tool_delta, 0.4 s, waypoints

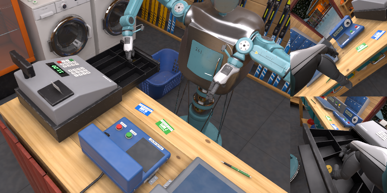R -37 967 1287, 20 98 -4, -19 0 -98, 19, tips 17 23 107, 17 71 108, 6 43 73. L 345 794 843, 0 100 0, 69 0 72, 96, tips 15 12 123, 21 -106 124, 4 -106 125. Camera 1021, 3 70 71, 100 -4 0

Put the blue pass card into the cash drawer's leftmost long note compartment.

R508500462500500500501t500500500i500500500m500500500 L500500500
